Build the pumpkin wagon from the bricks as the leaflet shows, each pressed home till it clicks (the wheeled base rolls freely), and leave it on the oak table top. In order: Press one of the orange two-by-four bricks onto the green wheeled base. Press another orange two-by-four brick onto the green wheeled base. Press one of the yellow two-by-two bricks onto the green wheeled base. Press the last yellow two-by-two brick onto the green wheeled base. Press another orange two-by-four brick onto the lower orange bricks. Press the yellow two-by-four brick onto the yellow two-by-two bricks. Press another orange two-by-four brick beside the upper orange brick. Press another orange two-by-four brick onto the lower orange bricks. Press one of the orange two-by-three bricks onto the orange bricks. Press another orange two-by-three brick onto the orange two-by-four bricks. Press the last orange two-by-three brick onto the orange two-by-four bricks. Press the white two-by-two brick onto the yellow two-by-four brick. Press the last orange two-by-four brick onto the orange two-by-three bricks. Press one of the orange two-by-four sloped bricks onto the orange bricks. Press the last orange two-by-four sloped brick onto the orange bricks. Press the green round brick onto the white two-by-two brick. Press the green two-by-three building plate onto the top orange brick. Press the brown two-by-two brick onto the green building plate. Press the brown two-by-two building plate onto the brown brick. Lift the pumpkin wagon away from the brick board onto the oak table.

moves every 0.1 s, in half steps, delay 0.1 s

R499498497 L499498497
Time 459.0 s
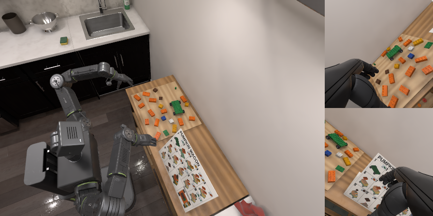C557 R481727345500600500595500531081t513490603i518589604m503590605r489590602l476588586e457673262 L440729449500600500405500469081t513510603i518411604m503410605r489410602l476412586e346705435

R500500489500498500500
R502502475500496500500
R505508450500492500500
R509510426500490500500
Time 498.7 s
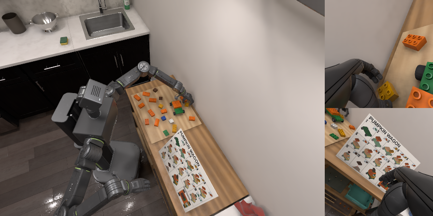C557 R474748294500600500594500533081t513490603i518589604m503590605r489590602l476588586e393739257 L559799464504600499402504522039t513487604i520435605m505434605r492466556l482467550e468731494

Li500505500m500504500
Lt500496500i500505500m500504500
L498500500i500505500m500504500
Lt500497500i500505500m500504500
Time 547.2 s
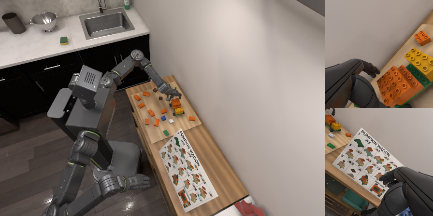C557 R474726294500600500594500533081t513490603i518589604m503590605r489590602l476588586e393716257 L528781464500600506403502474078t513506604i520416605m505415605r491466552l482467547e452713505

L394498524496544500500l500500501
L390506526498546502500m500501500r500500502l500501502
L391510526498546502500l501501502
L388512524498546502500r500500502e356526521
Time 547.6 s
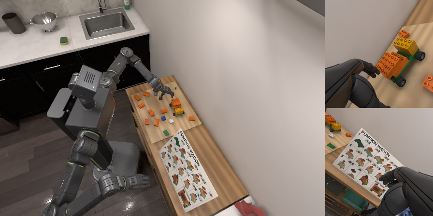C557 R474726294500600500594500533081t513490603i518589604m503590605r489590602l476588586e393716257 L510781468501600505400501500076t513505604i520417605m505416605r491466554l482468549e431716513

L388514524496546502500e354526511
L388516524496548502500l500499501e360520499
L388518524496548502500e366504491
L389520526498546502500e378492482
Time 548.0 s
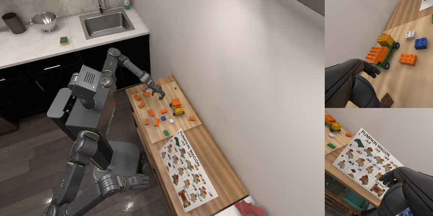C557 R474726294500600500594500533081t513490603i518589604m503590605r489590602l476588586e393716257 L492784473502600503404501527075t513505604i520417605m505416605r491466555l482467550e407719514

L391522526498546502500e392474480
L391524526498546502500e408464478
L391526526498546502500e417466476
L393526526498546502500e421474472
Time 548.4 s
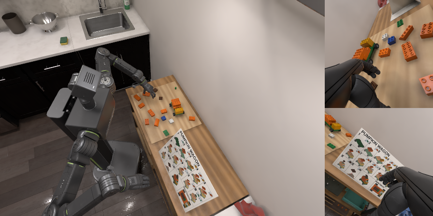C557 R474726294500600500594500533081t513490603i518589604m503590605r489590602l476588586e393717257 L473788477501600502414500552075t513505604i520417605m505416605r491466555l482467550e389715510

L395528526498544504500e427488469
L402526524498542502500
L418522520498534502500
L440516513498526502500
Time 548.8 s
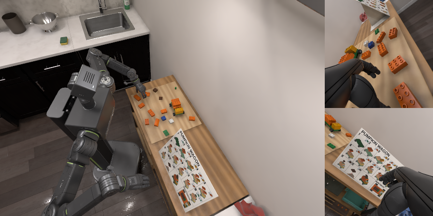C557 R474726294500600500594500533081t513490603i518589604m503590605r489590602l476588586e393716257 L457792481501600501429500571075t513505604i520417605m505416605r491466555l482467550e377713505

L464510509498516502500
hold
hold
hold
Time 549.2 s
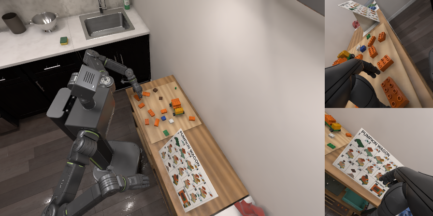C557 R474726294500600500594500533081t513490603i518589604m503590605r489590602l476588586e393716257 L452793482500600500435500576075t513505604i520417605m505416605r491466555l482467550e375714503

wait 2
L500510498
L500524498
L500534498
L500538498t500496500i500503500m500503500
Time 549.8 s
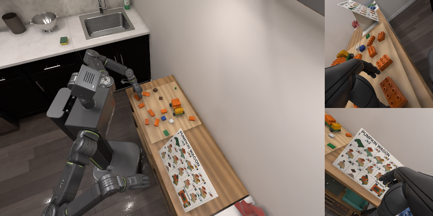C557 R474726294500600500594500533081t513490603i518589604m503590605r489590602l476588586e393716257 L452796482500600500434500576075t513505604i520417605m505416605r491466555l482467550e376715504

L500532500t500494500i500505500m500505500
L500526500i500505500m500505500
Lt500495500i500505500m500505500
Lt500494500i500505500m500505500
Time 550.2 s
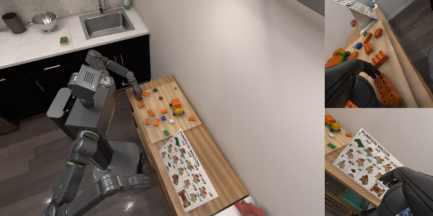C557 R474726294500600500594500533081t513490603i518589604m503590605r489590602l476588586e393716257 L452801481500600500434500576065t513499604i520422605m505421605r491466555l482467550e378717505

Lt500494500i500505500m500505500
Lt500499500i501500500m500505500
Lt500495500i500502500m500502500
Lt501487500i500506500m500505499r500500499l500500498
Lt501478499i499510500m500508499r500500497
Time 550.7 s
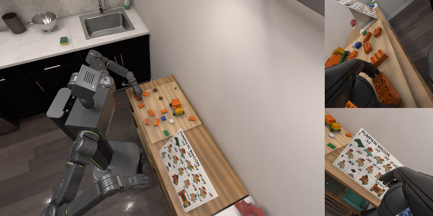C557 R474726294500600500594500533081t513490603i518589604m503590605r489590602l476588586e393716257 L452802481500600500434500576061t513498604i520424605m505425605r491466555l482467550e378717505

Lt501477498i499511500m500509499l501500498
L500492500t501477498i499512500m500510499l501499498
L500476500r500500498
L510458502m500511499r500500498l500500498
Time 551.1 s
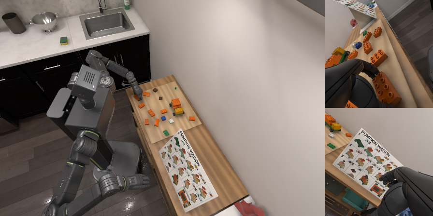C557 R474726294500600500594500533081t513490603i518589604m503590605r489590602l476588586e393716257 L452801481500600500435500576058t513496604i520424605m505425605r491466552l482466547e378716505

L528442507500498500500r500500498l500500498
L558438515500496500500e524496514
L590448522500492500500r500499498l500500498
L615460526500486500500
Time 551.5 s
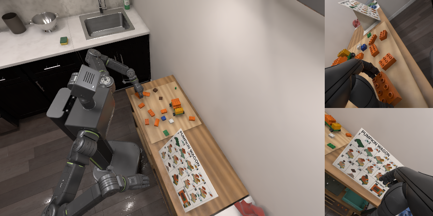C557 R473726294500600500594500533081t513490603i518589604m503590605r489590602l476588586e393716257 L458792483500600500433500575058t513496604i520424605m505425605r491466550l482466545e381715507

L629468525500482500500
L634472519500478500500r500499498l500499498
L636474509500474498500
L636474497500468498500
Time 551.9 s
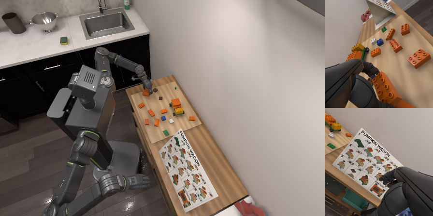C557 R474726294500600500594500533081t513490603i518589604m503590605r489590602l476588586e393716257 L480786487499600500426499567058t513496604i520424605m505425605r491465548l482466543e399715513

L634476485502464498500
L627478469502458498500
L621480454502454498500
L611482442502452496500
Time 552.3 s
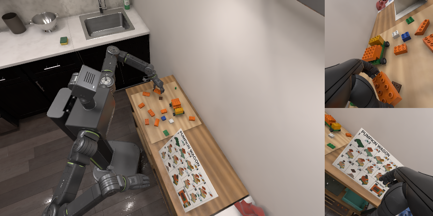C557 R474726294500600500594500533081t513490603i518589604m503590605r489590602l476588586e393716257 L502783484499600500413499550058t513496604i520424605m505425605r491464547l481465543e418715515

L601484432502452496500
L591488426500452496500
L580490420500452496500
L574492419500452496500e607504468
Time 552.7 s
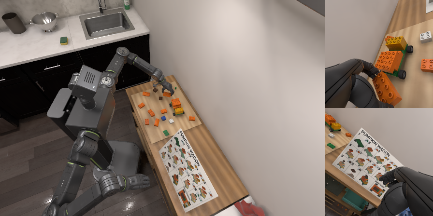C557 R474726294500600500594500533081t513490603i518589604m503590605r489590602l476588586e393716257 L519780473499600500403499524058t513496604i520424605m505425605r491464547l481465543e436716512

L568494417502452498500e609498460
L562496419502452498500e607500452
L556498423502454498500
L547502433502460498500
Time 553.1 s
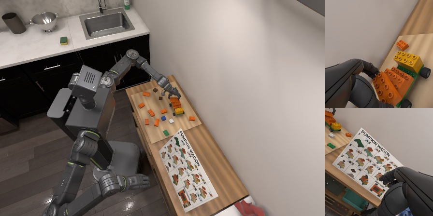C557 R474726294500600500594500533081t513490603i518589604m503590605r489590602l476588586e393716257 L531780459499600500400499496058t513496604i520424605m505425605r491464547l481465543e454717504

L533510449502470498500
L519512470500482498500
L508508486
hold
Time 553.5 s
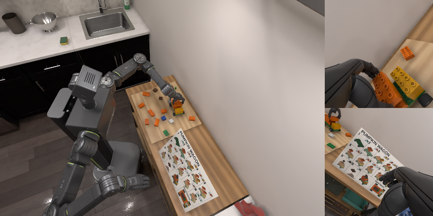C557 R474726294500600500594500533081t513490603i518589604m503590605r489590602l476588586e393717257 L537781451500600500402500479058t513496604i520424605m505425605r491464547l481465543e462718498

hold
L498500500
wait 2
L498504500500498500500
L496508500498496500500
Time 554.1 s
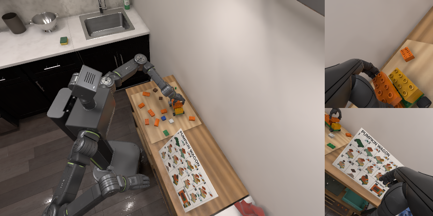C557 R474726294500600500594500533081t513490603i518589604m503590605r489590602l476588586e393716257 L537782450500600500402500479058t513496604i520424605m505425605r491464547l481465543e463718498

L496516500
L496520502
L498522502
L498522502
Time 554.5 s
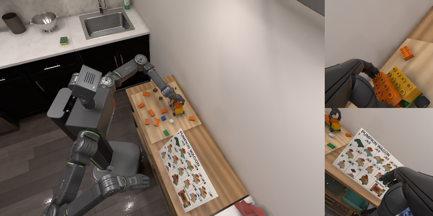C557 R474726294500600500594500533081t513490603i518589604m503590605r489590602l476588586e393716257 L537785450500600499403500477058t513496604i520424605m505425605r491464547l481465543e463720498

L498522500
L498518500
L498512500
hold
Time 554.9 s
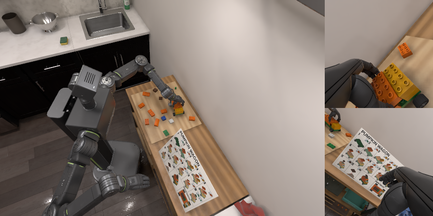C557 R474726294500600500594500533081t513490603i518589604m503590605r489590602l476588586e393716257 L537788450500600499403500477058t513496604i520424605m505425605r491464547l481465543e463721497

hold
hold
L498506502496500500500t502474497i499514500m500513499
L498508502494500498500t504462492i499520499m500518497
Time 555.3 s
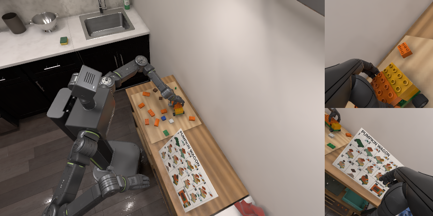C557 R474726294500600500594500533081t513490603i518589604m503590605r489590602l476588586e393716257 L537788450500600499403500477058t513496604i520424605m505425605r491464547l481465543e463721497

L498512502492500496500t504460491i499521499m500519497
L496518504494500496500t504460490i498522498m499520496
L496522504t503460490
L498522504498500498500
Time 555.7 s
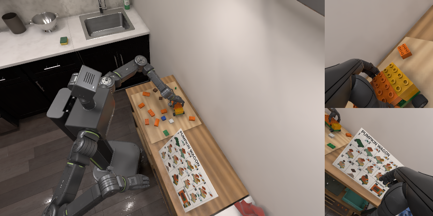C557 R474726294500600500594500533081t513490603i518589604m503590605r489590602l476588586e393716257 L537789450502600495403501477057t513495604i520425605m505425605r491464547l481465543e462722498

L498520504
hold
hold
hold
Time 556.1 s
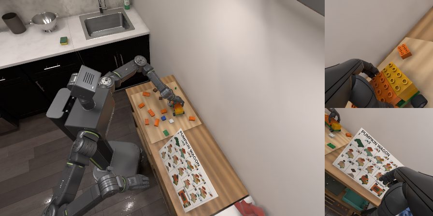C557 R473726294500600500594500533081t513490603i518589604m503590605r489590602l476588586e393716257 L537789450503600495403502478057t513495604i519425605m505426605r491464547l481465543e462722498

hold
hold
L498508502t501479498i500511500m500510499
L498500500t500501500i500501500m500501500
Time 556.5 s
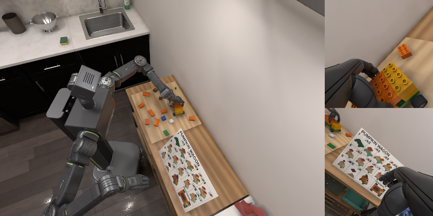C557 R473726294500600500594500533081t513490603i518589604m503590605r489590602l476588586e393716257 L537789450503600495403502478057t513495604i519425605m504426605r491464547l481465543e462722498

Li500499500m500499500
L498500500t500501500i500498500m500499500
Lt500501500i500498500m500498500
L496494500t500501500i500497500m500497500
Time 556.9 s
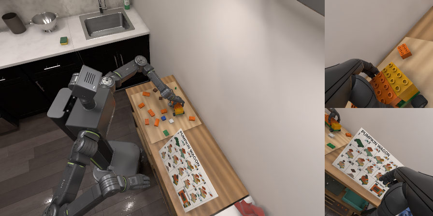C557 R474726294500600500594500533081t513490603i518589604m503590605r489590602l476588586e393716257 L537790450503600495403501477062t513498604i519423605m505424605r491464547l481465543e462722498

L498482500t500509499i500493500m500492500r500500501l500500502
L502468498t500498500i500503500m501502500r500502508l501502507
L516456490502504500500t500492500e512478494
L534452477502510500500t500495501i500502500m501503500
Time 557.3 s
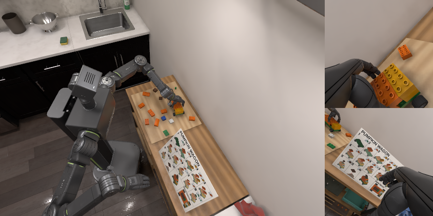C557 R474726294500600500594500533081t513490603i518589604m503590605r489590602l476588586e393717257 L537786450503600495403502477068t513502604i519421605m505421605r492466551l482467546e462720498

L561464459504520502500t500497500i500501500m500501500l500500502
L585484442504526502500t500501500i500501500m500501500
L597508434504530502500
L599526432504530500500
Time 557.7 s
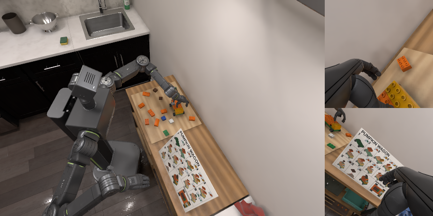C557 R474726294500600500594500533081t513490603i518589604m503590605r489590602l476588586e393717257 L548781443501600497401500489060t513496604i519424605m505424605r492466555l482467550e472719490

L591544438504528500500
L577556446504524500500e560528407
L557554461504518498500
L539546473502512498500
